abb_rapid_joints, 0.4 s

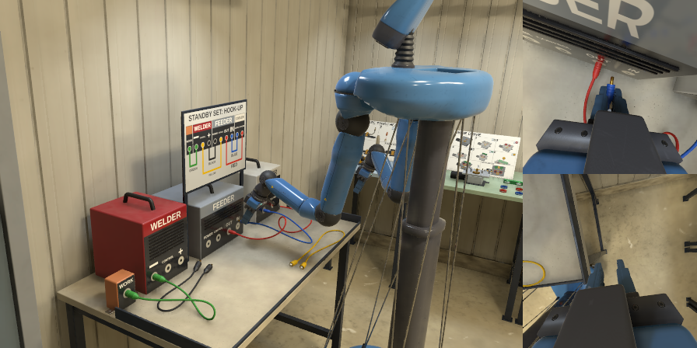R joints 39 -2 118 17 -103 -48, 407 -399 982, 33 9 -94, 26 -97 0, 26. L joints -1 6 101 -10 -83 23, 558 245 948, 41 17 -90, 38 -92 0, 13. Torso joints 785. Base. Camera -758 1526 1713, 66 -69 -29, -72 -70 3
T_ROB_R: MoveAbsJ [38.7,-2.2,118.4,16.6,-103.3,-48.1], vmax, fine, tool0;
T_ROB_R: g_MoveTo 26.5;
T_ROB_L: MoveAbsJ [-1.2,5.6,101.3,-10.2,-82.7,22.8], vmax, fine, tool0;
T_ROB_L: g_MoveTo 13.5;
Set_torso [784.6];
Set_base [0.0,0.0,0.0];

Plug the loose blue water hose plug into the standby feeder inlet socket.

T_ROB_L: MoveAbsJ [2.0,5.5,101.2,-5.0,-83.2,12.0], vmax, fine, tool0;
T_ROB_L: g_MoveTo 0.5;
Set_base [-0.1,0.0,0.0];
